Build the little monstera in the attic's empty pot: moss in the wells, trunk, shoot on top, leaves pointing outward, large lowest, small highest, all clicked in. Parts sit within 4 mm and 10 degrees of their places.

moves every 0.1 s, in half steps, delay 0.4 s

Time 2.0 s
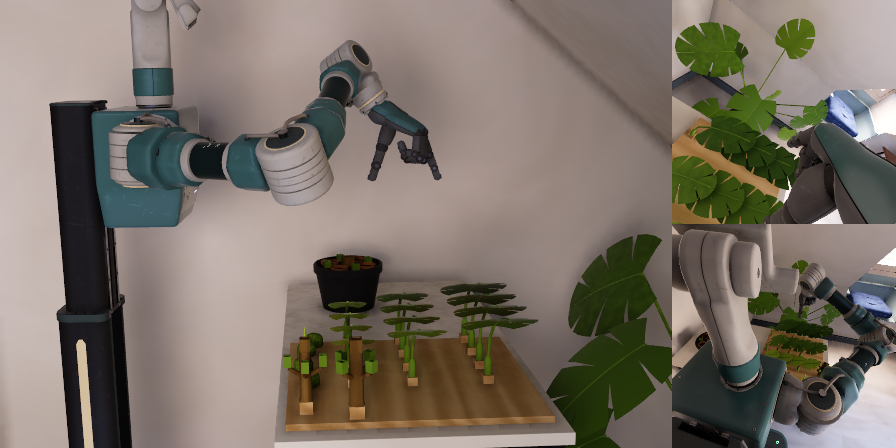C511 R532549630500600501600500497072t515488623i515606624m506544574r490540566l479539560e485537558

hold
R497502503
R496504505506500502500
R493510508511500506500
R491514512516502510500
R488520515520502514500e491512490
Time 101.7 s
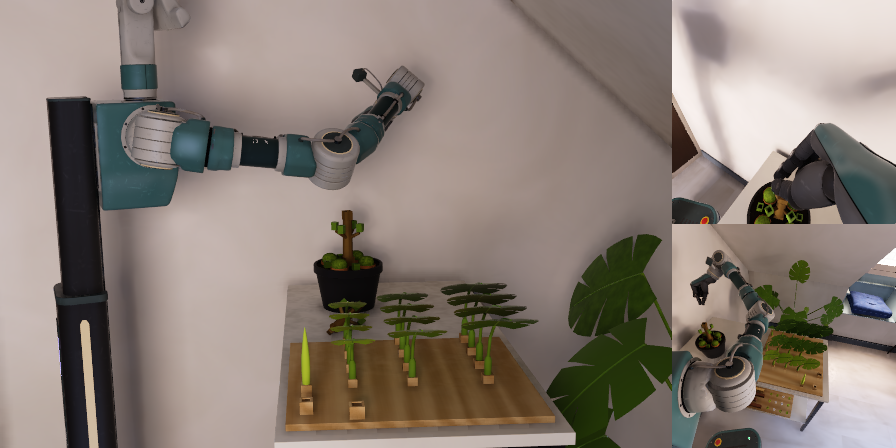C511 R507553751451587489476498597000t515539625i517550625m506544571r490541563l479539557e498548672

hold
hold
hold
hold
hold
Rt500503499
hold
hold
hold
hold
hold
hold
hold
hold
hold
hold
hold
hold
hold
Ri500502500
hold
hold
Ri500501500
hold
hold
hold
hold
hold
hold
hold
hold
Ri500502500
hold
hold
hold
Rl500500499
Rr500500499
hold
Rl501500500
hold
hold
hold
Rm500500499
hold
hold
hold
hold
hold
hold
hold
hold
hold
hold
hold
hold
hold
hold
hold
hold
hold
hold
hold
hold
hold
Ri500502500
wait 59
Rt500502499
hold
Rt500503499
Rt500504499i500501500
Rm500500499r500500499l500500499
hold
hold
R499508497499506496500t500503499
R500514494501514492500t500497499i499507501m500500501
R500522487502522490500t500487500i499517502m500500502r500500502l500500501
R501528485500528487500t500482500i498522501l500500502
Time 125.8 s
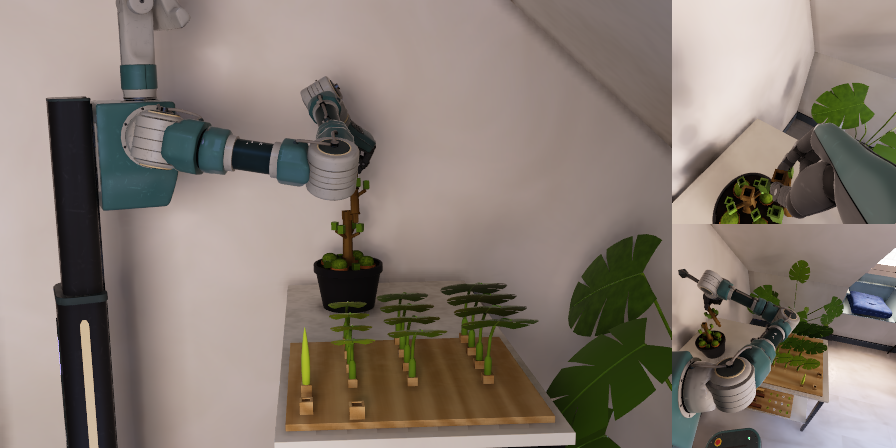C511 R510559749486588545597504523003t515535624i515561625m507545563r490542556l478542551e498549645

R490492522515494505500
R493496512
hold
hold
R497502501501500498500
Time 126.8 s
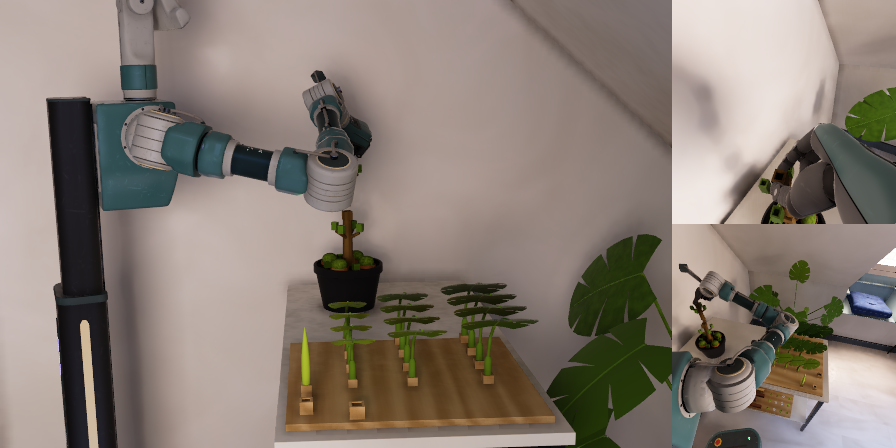C511 R507553758478574564595501532003t515535624i515561625m507545563r490542556l478542551e497554645

R495510502
R497506503501498498500
hold
R498500499500500500500
hold
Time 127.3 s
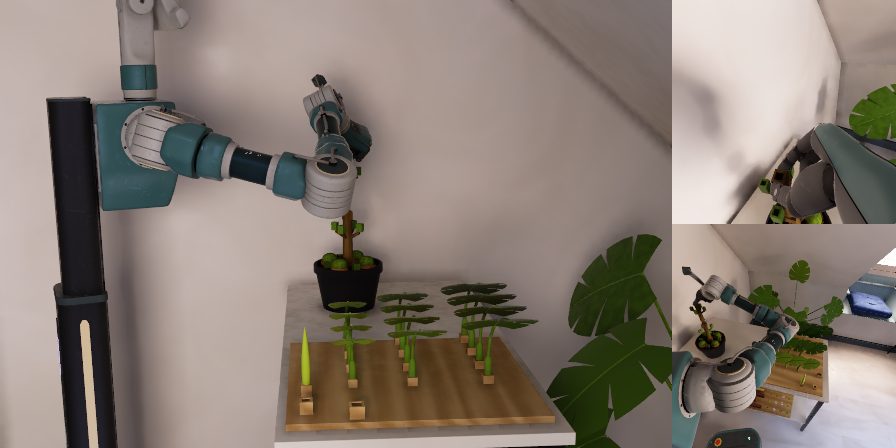C511 R507554759477571567595501532003t515535624i515561625m507545563r490542556l478542551e496557643

hold
R496504501
R496506501502502501500
R497508501
R497508501
R497508501
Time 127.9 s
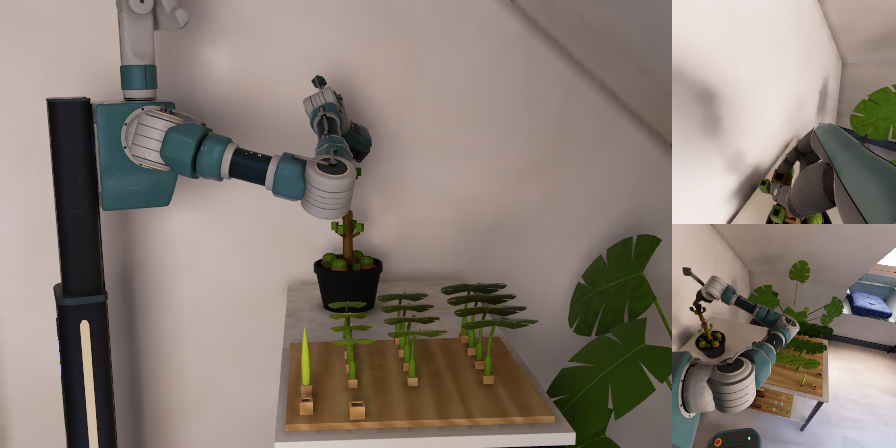C511 R507555759477571567595501532003t515535624i515561625m507545563r490542556l478542551e496558643

R497508501
hold
hold
hold
R496510501
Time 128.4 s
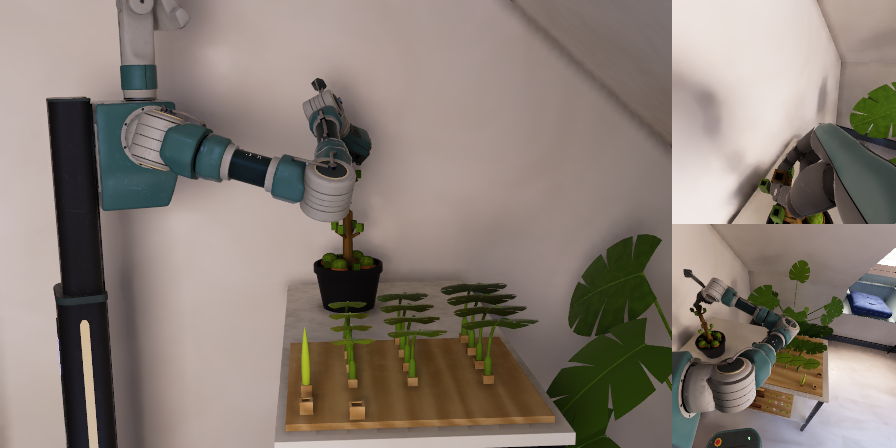C511 R507556759477570568595501531003t515535624i515561625m507545563r490542556l478542551e496559643

R496516501500498500500
R497518501
R497514501
R497512501
R497510501
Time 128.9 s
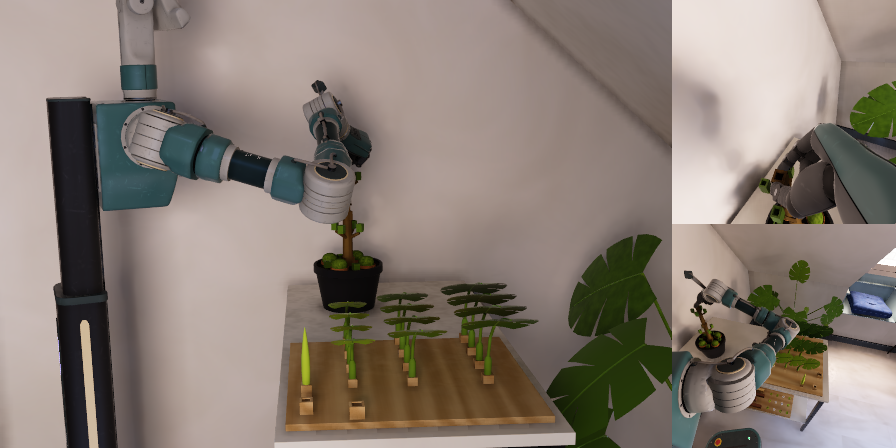C511 R507558759477570567595501531003t515535624i515561625m507545563r490542556l478542551e495560643

R497508501
hold
R497506501
hold
hold
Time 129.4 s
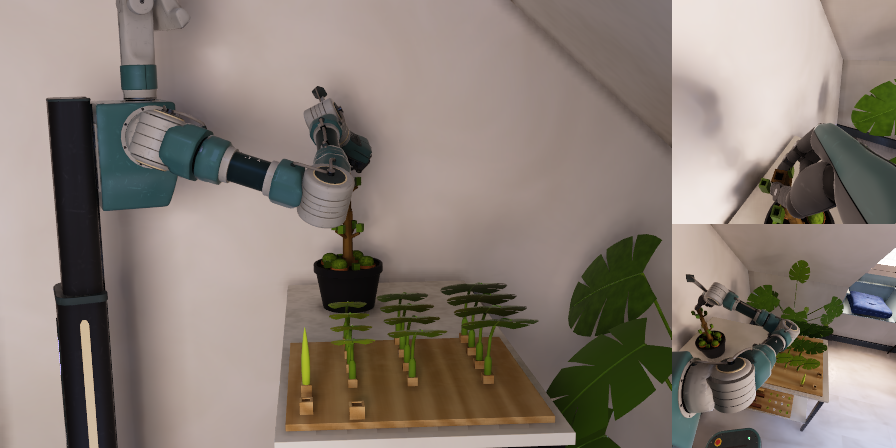C511 R507561759477570568595501532003t515535624i515561625m507545563r490542556l478542551e495562642

R497512501t504528488i505473488r499501500
R497518501t505533484i507468484
R496524501i507467483
R496528501
R497534501e496506499
R497538503e497506497
hold
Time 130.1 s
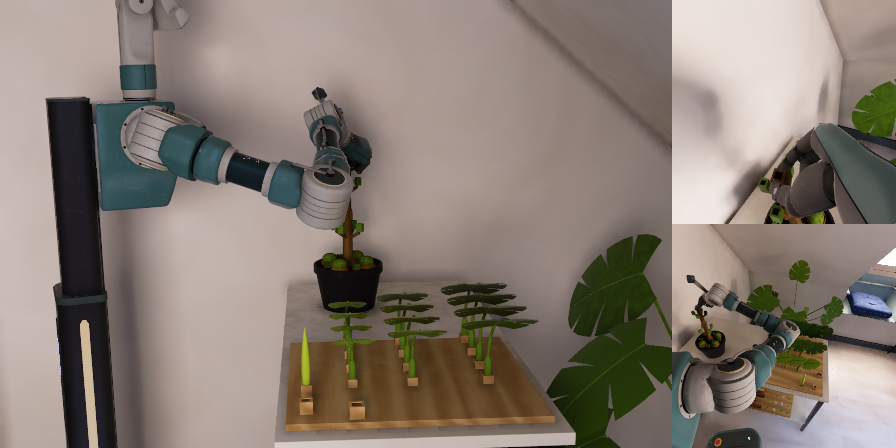C511 R507561759477569568595500532002t516535624i516561625m507545563r490543556l478542551e494562641

hold
R496522505
R496508505
R498498506
R497490503
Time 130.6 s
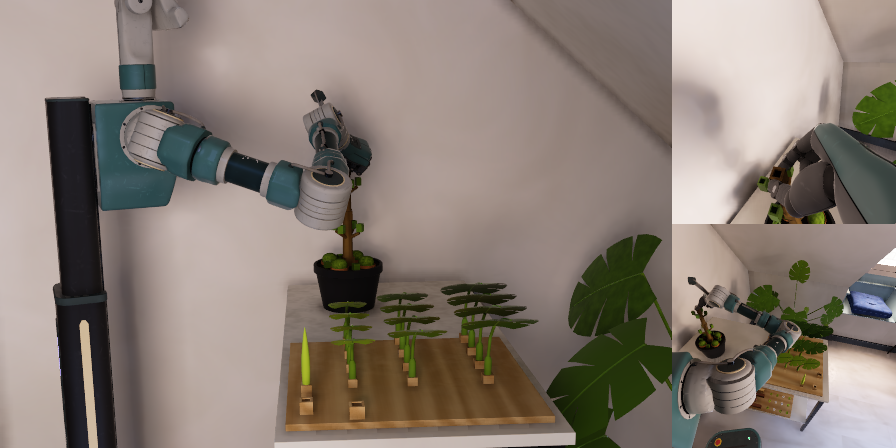C511 R507562758477569569595499532002t519536623i516561625m507545563r490543556l478542551e494562640

R497490503
hold
hold
hold
R496504501
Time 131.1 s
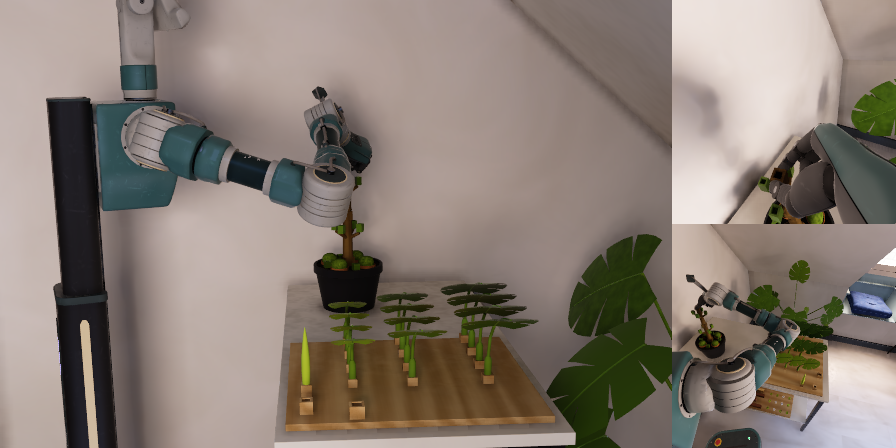C511 R507560759476570567595501532002t517536624i515561625m507545563r490543556l478542551e495561642

R497506501500498500500
R497508501
R498510499
hold
R497506501
hold
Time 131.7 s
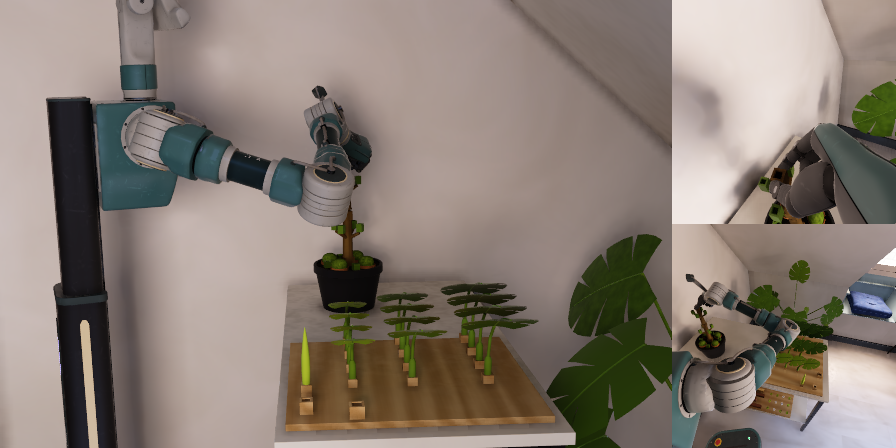C511 R507561759476570567594501533002t517536624i515561625m507545563r490543556l478542551e495561642

R497506503t504533484
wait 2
R497512501
R497518501
R496522501497500501500
R497526503
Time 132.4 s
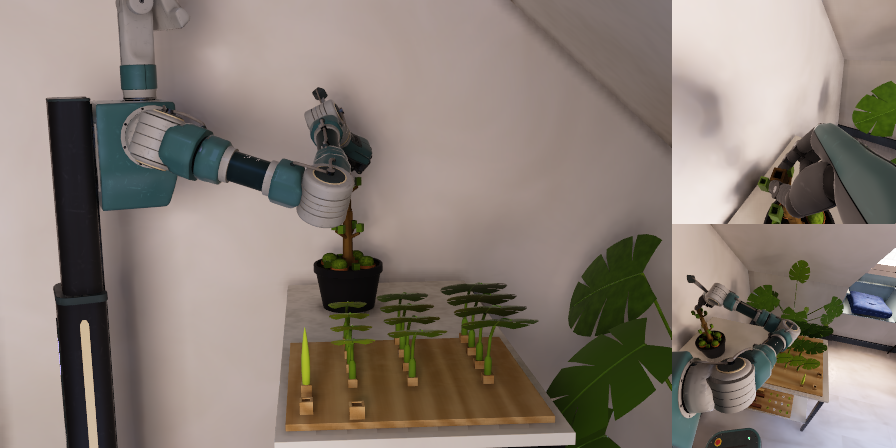C511 R507561759476570567594501533002t518536624i515561625m507545563r490543556l478542551e495561641

R497532503
R497536503t501532484i507466482
R497540503
R496544505
R499544504494500504500
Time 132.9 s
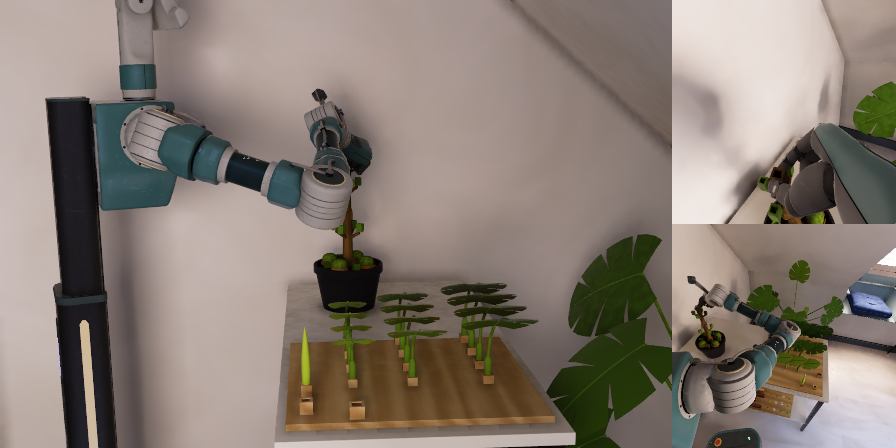C511 R507562758476569568594500533002t519536624i516561625m507545563r490543556l478542551e494562641

R501542504
R499540508
R497538509
R493538508
R491538507
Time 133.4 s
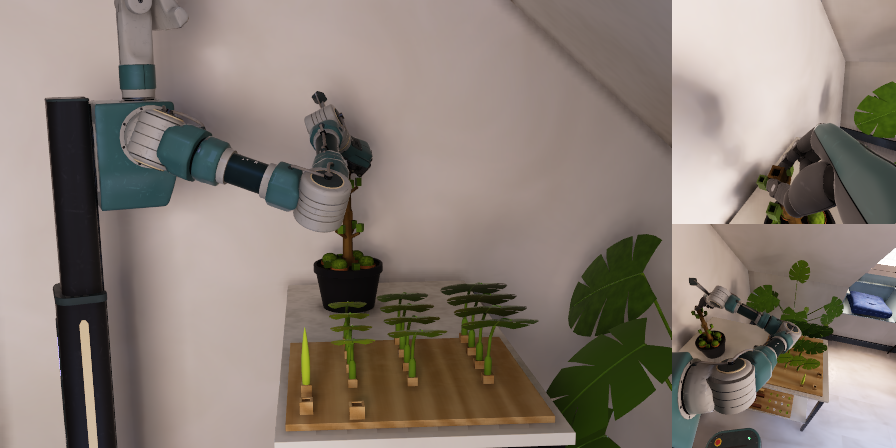C511 R507563758476569569594499534002t521536623i516561625m507545563r490543556l478542551e494563640

R492538505
R493538502
R495538502
R497538503
hold
R495534507
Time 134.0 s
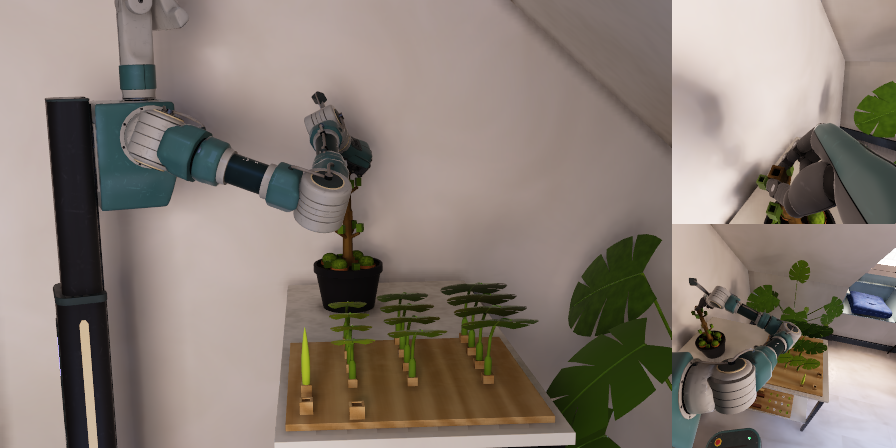C511 R507563758477569569594499533002t522536623i516561625m507545563r490543556l478542551e494563640

R495522507
R495506507
R495494507
R496486505
hold
R495488502
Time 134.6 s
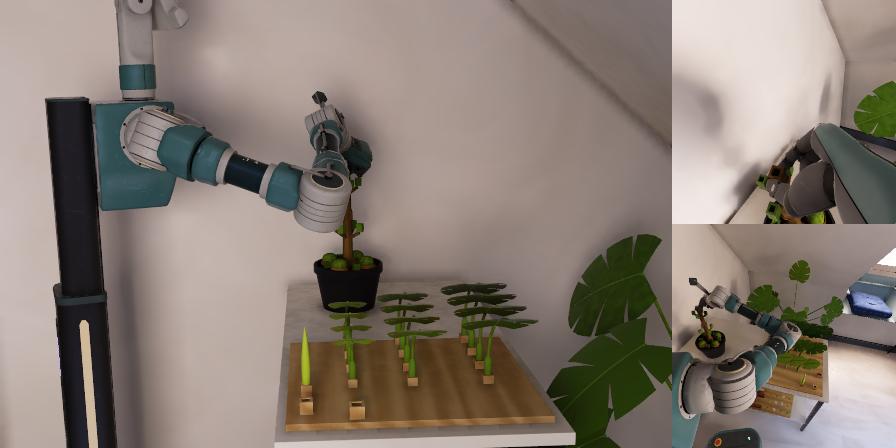C511 R507563758476569568594499534002t521536623i516561625m507545563r490543556l478542551e494563640

Rt503533484
hold
R495492502t503525489i505473488
R497496503t501509497i502491497
R497500501t500499500i500501500
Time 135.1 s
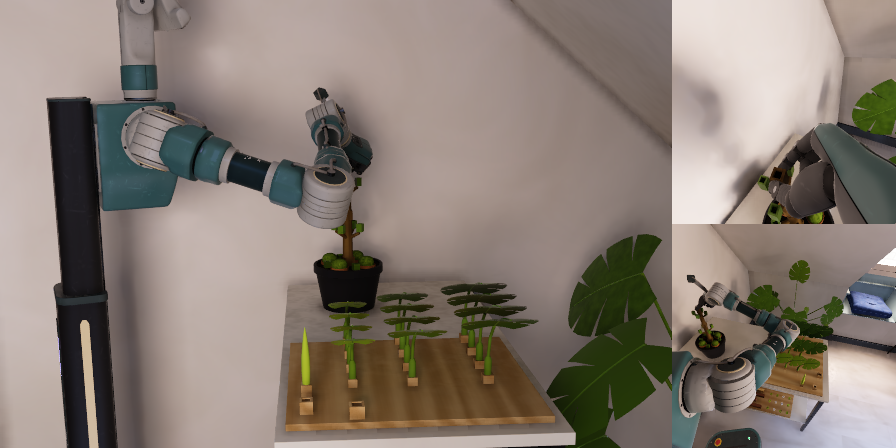C511 R507562758475571566594502533002t518536624i515561625m507545563r490543556l478542551e495562642

Rt500499500i500501500
R499500497t501499500i500501500e501492492
R504494484t501498500i500501500
R510484467t500493500i500505500m500500502r500499501l500499501
R513478458t499490500i500507500m500501504r500498504l500500503
R514476456t498496500i499502500m500500505l500499503
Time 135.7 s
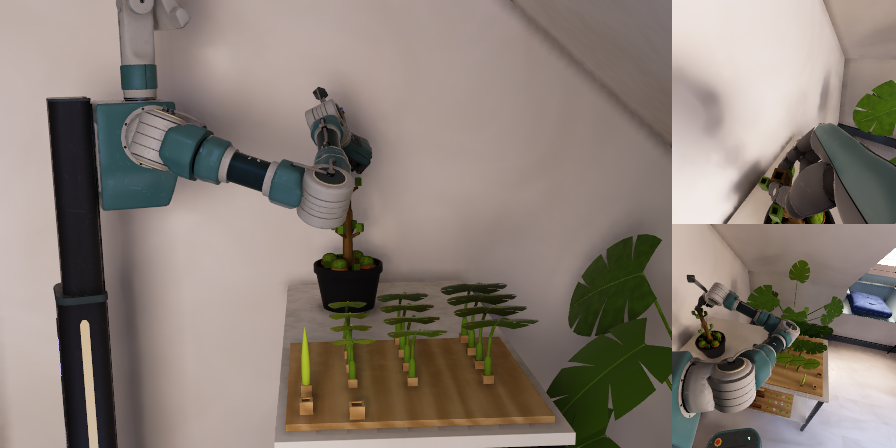C511 R507561759475570567594501533006t517533624i515563626m507545563r490543556l478542551e495562641

R512480449506496502500t499497501i500502500m500498508r500499507l501498506
R511486442513492505500m500497505
R508498433521488508500t499499500m500499504r500500504l500500503
R506506432527484512500m500500502r500500502l501500502
R503512427531482515500
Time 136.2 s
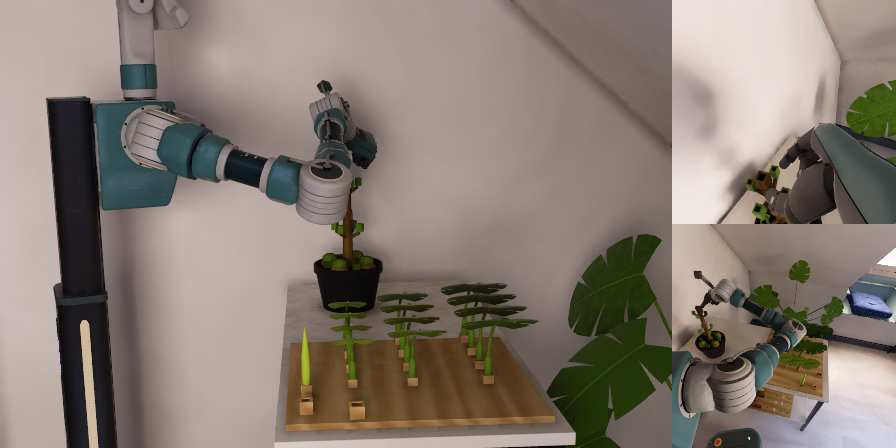C511 R510557751475570567594501533017t516525624i515569626m507545567r490541559l478541554e494558634

R502514424531482515500i500499500m500501502r500500501
R499518415531484515500
R498522408532486518500
R494526400530486517500
R490528398526488516500
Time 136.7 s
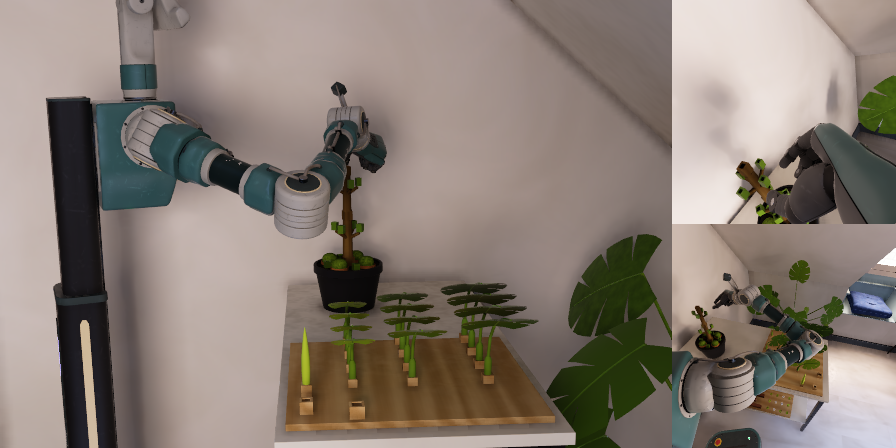C511 R512555733462554575590502544017t515524624i515570626m507543573r490540565l479539559e483561613

R487530397522492515500
R483532396519494511500
R481534395516496510500
R478536398512498509500
R476536404509502505500e426510471
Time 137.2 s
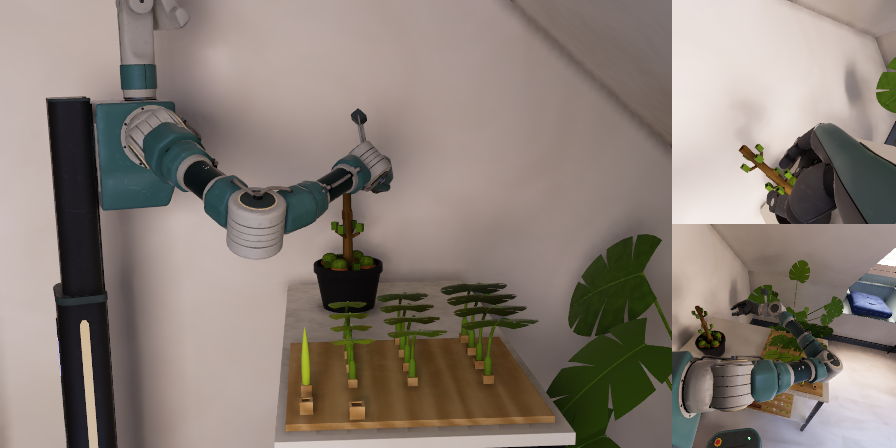C511 R512560709447527581584501555017t515524624i516569626m507544574r490540566l479539559e464566595

R474534408506504502500e417544487
R473538405502508501500e408568502
R470540402500512500500e406560506
R466544400496514499500
R465544402492516497500
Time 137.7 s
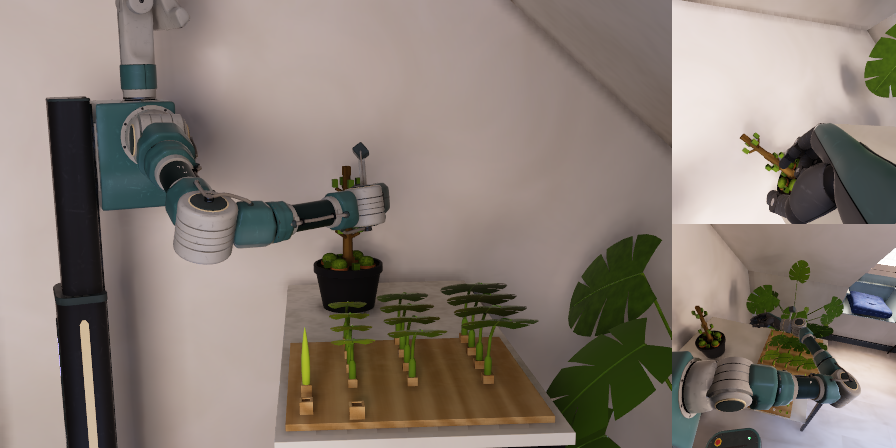C511 R508568682445512583583501555017t515524624i516569626m507544574r490540566l479539559e445565583

R465546404487520495500
R462546405485522495500
R462548407481524493500
R461550409479524492500e416500510
R463552414475526493500e421504518
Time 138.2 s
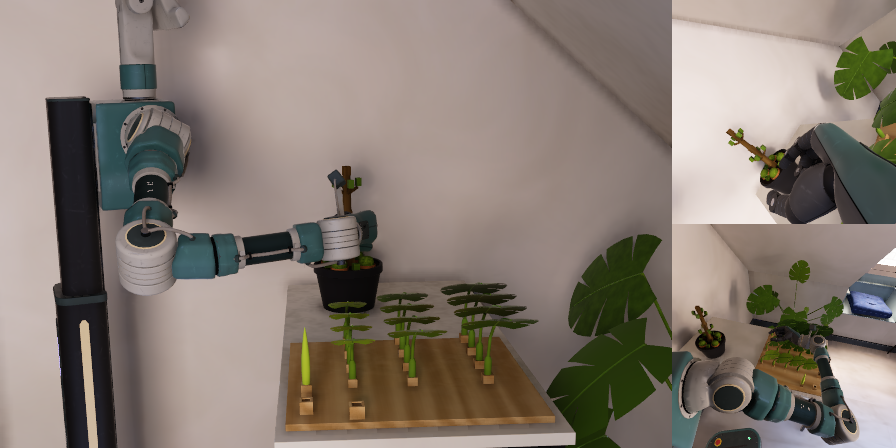C511 R501578656456514589590500544017t515524624i516569626m507544574r490540566l479539559e421576583

R466552419474526495500e430518530
R469554429472526496500e436516530
R473554435472526496500e442514530
R474554442471524498500e452520533
R477556447470524500500e456518533
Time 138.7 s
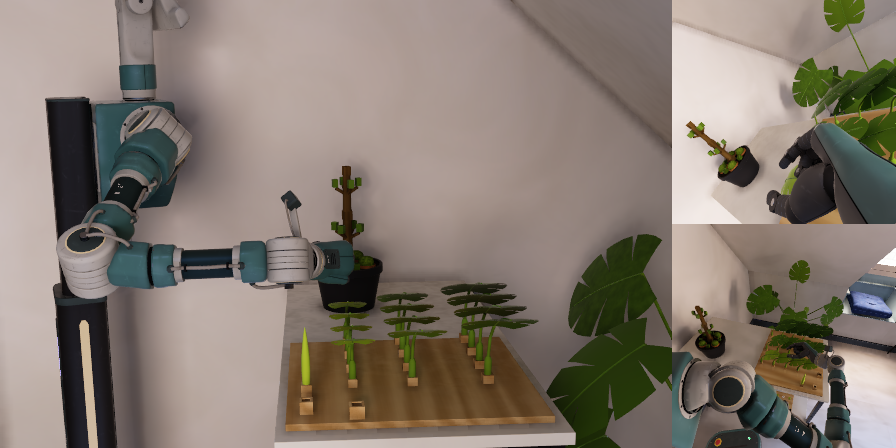C511 R492591629481535592598500520017t515524624i516569626m507544574r490540566l479539559e395579587

R481556453472522500500e464522536
R484554458474522501500e470524536
R487554465476520502500
R488552468480516501500
R489554466482514502500
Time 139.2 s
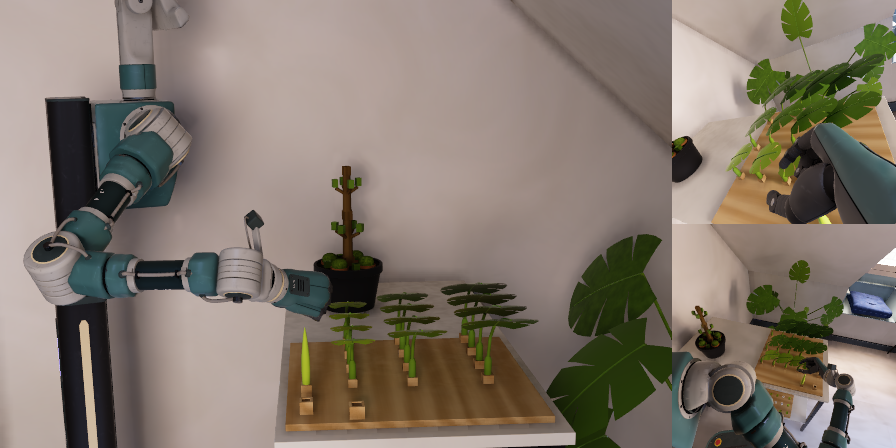C511 R487605614500555584600500500017t515524624i516569626m507544574r490540566l479539559e384583594

R490556464484516503500
R490552469489512502500
R493544474493508502500
R497528484497506501500
hold
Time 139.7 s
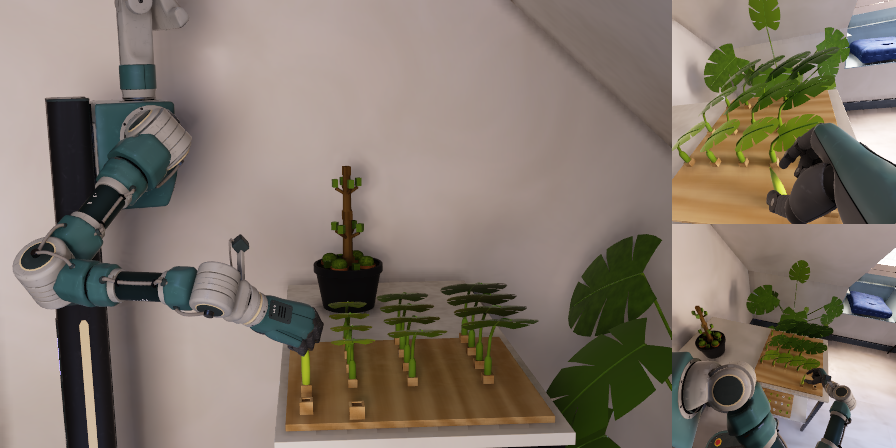C511 R484621601513571569598500481017t515524624i516569626m507544574r490540566l479539559e376587601

hold
R499500502
hold
hold
hold
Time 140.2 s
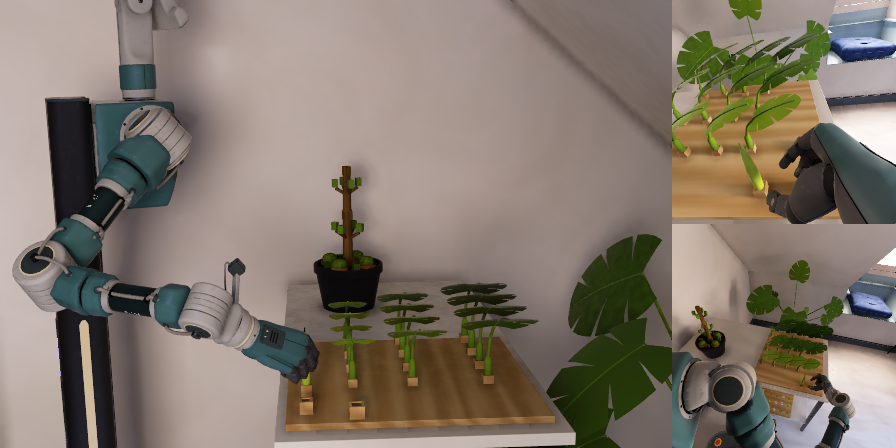C511 R483628596517574565597500475017t515524624i516569626m507544574r490540566l479539559e376588603

R501500503
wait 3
R505508517
R508514531
R510516538498498499500
R510516538
R509514533
R507512528
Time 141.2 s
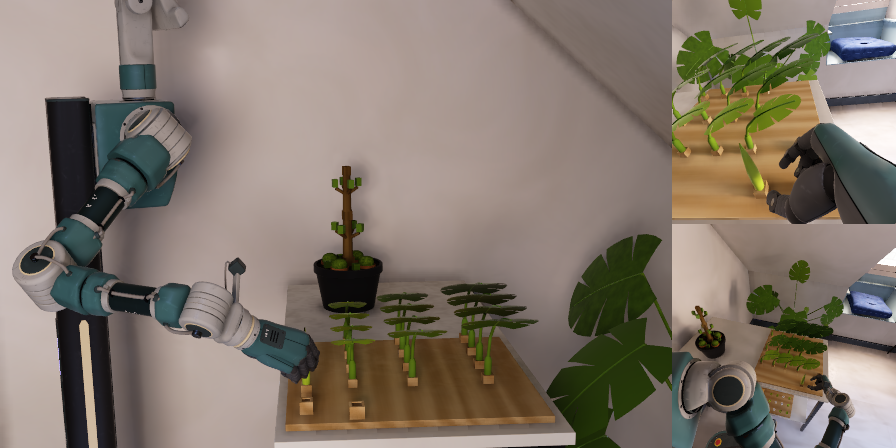C511 R483628597516574565597500475017t515524624i516569626m507544574r490540566l479539559e376588603

R505508517
hold
R499500502
Rt500502500i500496500
Rt500505500i500494500
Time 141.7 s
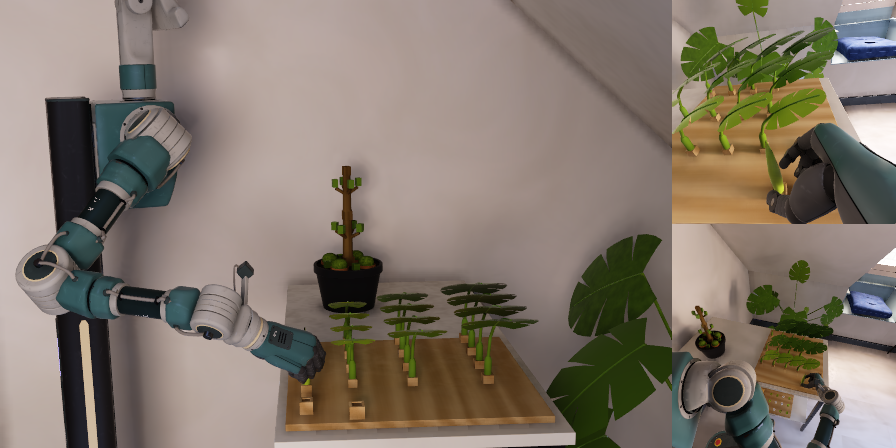C511 R485632606516574565597500476017t515524624i516569626m507544574r490540566l479539559e376591606

Ri500494500
Rt500504500i500494500
Rt500504500i500494500
Rt500504500i501494500
Rt500504500i501493500
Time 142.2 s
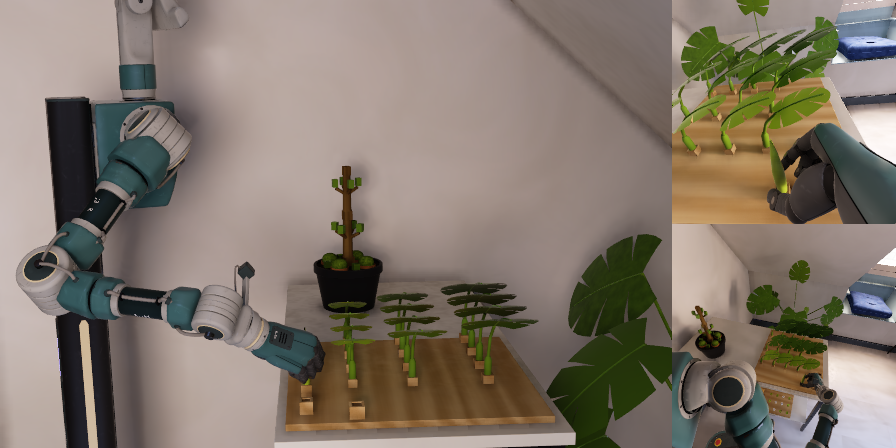C511 R485632606516574565597500476012t515527624i516565626m507544574r490540566l479539559e376591606

Rt500502500i500499499
Rt500505498i501493497m500500499
Rt501510497i502488495m500500497r500500497l500500498
R499500502t501514495i503484494
R499490502t501513496m500500497r500500497l501500497
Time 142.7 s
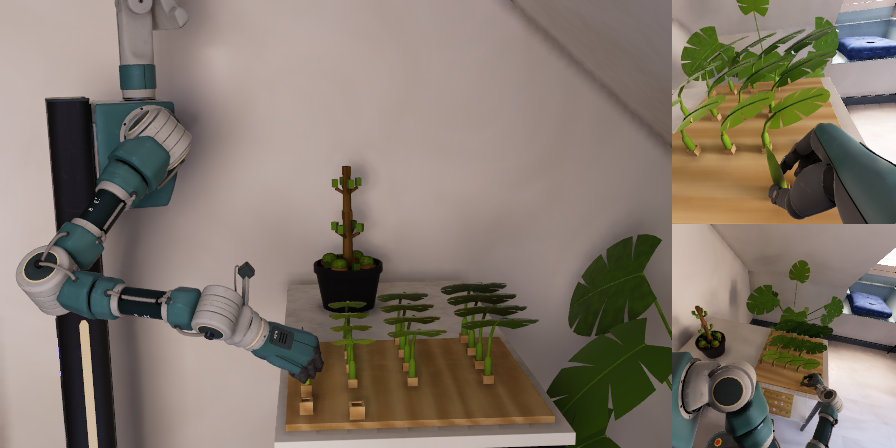C511 R485632606516574565597500476005t515532625i516559627m507544574r490540566l479539559e376591606

R499480502m500500497r500500497
R499482502m500500497l501501498
R499492502m500500497r500500497l500500498
hold
Rt501509498i501490497m500500497r500501497l500500498
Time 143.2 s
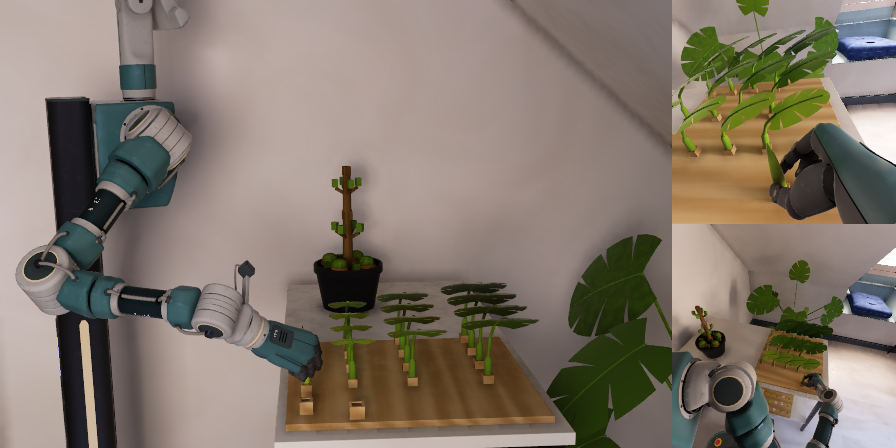C511 R485631606516574565597500476003t515533624i517558626m507544571r490540563l479539557e376591606

R501500503t501505499i500494499m500500497l500501498
R501488503m500500497
R501476503r500501499l500501499
R499464508500498500500t501506498i501494498
R499456519502496501500
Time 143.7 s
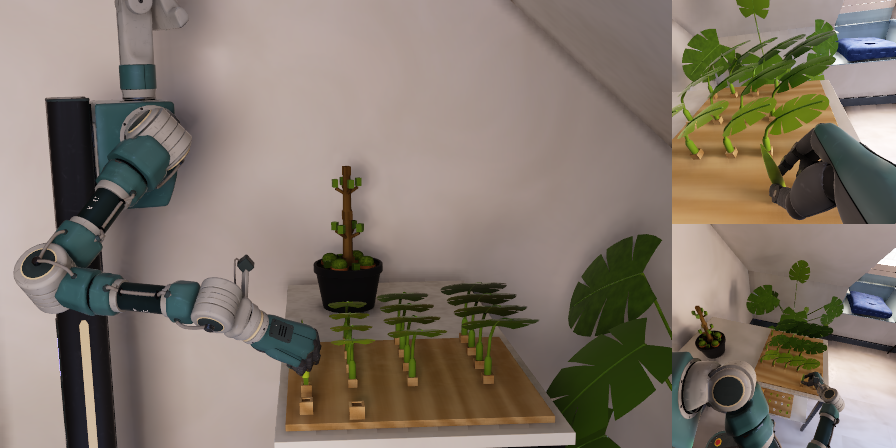C511 R485629606516574565597500476003t515532624i516557626m507544566r490541558l479540553e376590605

R503444539502492501500
R509438557503488499500e510504497
R514436573504486499500e522514497
R520436584506484500500t501508498i501493497
R525438588506482500500t501509498i501491497r500501499
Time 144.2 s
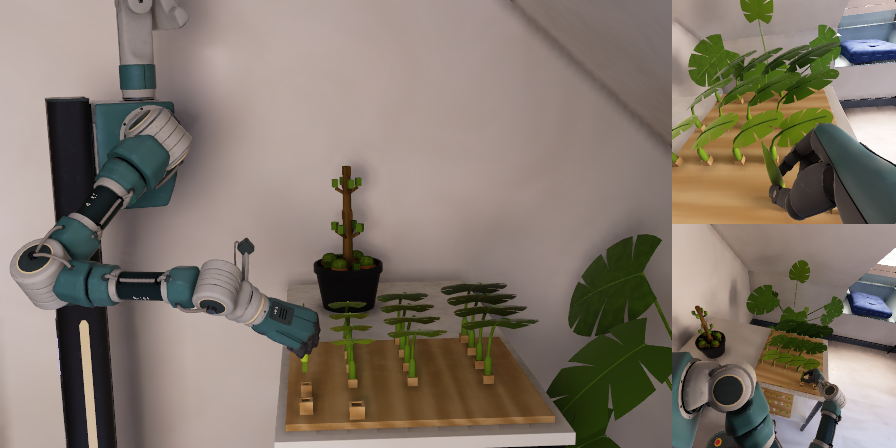C511 R485621609515574566598500478004t515532624i516557626m507544564r490542558l478541552e375587603

R531442590504480499500t501511497i501490496m500501499l500501499
R534446593504480499500t502512496i502489496
R536448594506480500500t501507498i501493498
R536448594506482500500t501506498i501495498
R534450593504482499500
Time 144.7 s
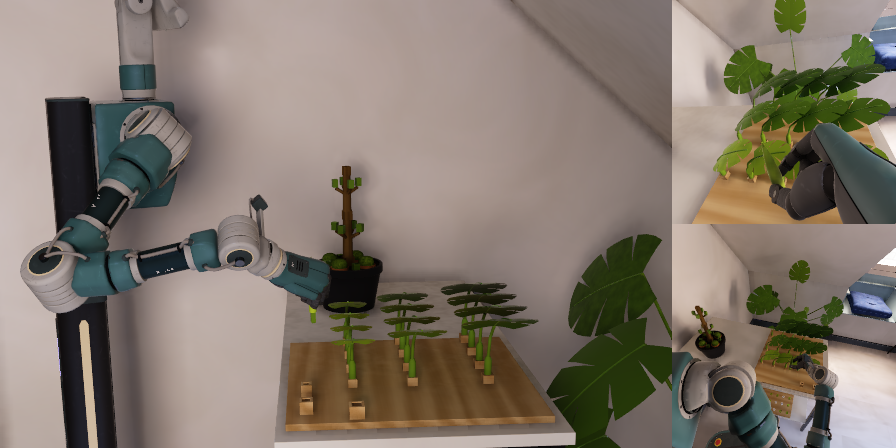C511 R490604629505571570600500492003t515532624i516557626m507544564r490542557l478541552e381588599

R533452595504484499500t501506499i501494498m500499501l501499501
R533452597504484499500t501507499i501492498
R531452596504486499500t501509498i501491497
R529452596504488499500t502510497i502489497m500500499l500501499
R526452599503490499500t502512496i502488496
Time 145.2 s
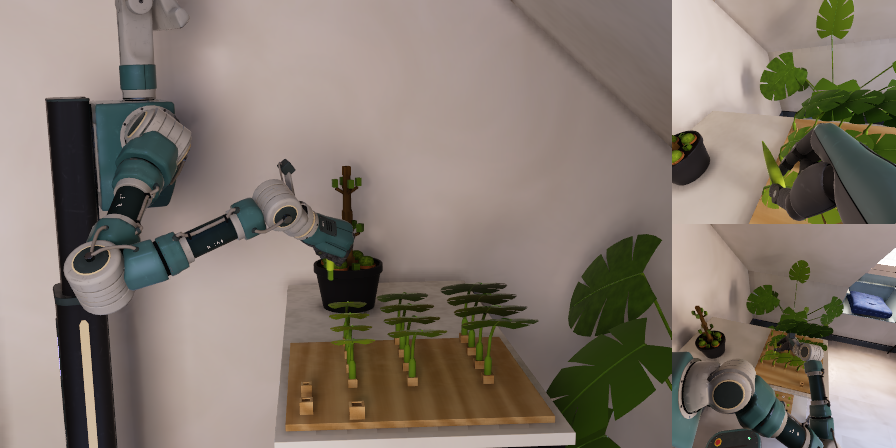C511 R499590653493568573600500509004t515533624i516557625m507545563r490543557l478542551e402586590

R522452597500492500500t502513496i502487495m500501499e614426484
R515460586500494500500i502486495r500500499e600422490
R512468572
R508470565501498498500
R508468565e569504534
